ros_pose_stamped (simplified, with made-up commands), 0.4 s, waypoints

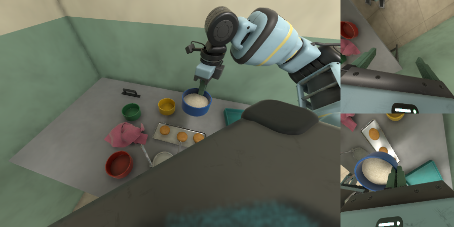R 390 -313 275, -1 0 -100, 47 -88 0, 4. L 331 436 344, 0 0 -100, 0 100 0, 110. Base. Head -29 52. Camera 145 -36 572, 54 -30 -78, -48 -88 0
right_pose: {position: {x: 0.3897, y: -0.3127, z: 0.2754}, orientation: {x: -0.970, y: -0.243, z: 0.002, w: 0.001}}
right_gripper: {position: 0.0037}
left_pose: {position: {x: 0.3313, y: 0.4360, z: 0.3444}, orientation: {x: 0.000, y: 1.000, z: 0.001, w: 0.000}}
left_gripper: {position: 0.1100}
base: {forward: 0.0000, left: 0.0000, turn_left: 0.000}
head: {pan: -0.500, tilt: 0.901}

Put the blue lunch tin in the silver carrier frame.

right_pose: {position: {x: 0.3713, y: -0.2565, z: 0.3413}, orientation: {x: -0.936, y: -0.353, z: 0.004, w: 0.003}}
right_gripper: {position: 0.0000}
left_pose: {position: {x: 0.3311, y: 0.4361, z: 0.3444}, orientation: {x: 0.000, y: 1.000, z: 0.000, w: 0.000}}
base: {forward: -0.0002, left: -0.0001, turn_left: 0.000}
head: {pan: -0.499, tilt: 0.901}
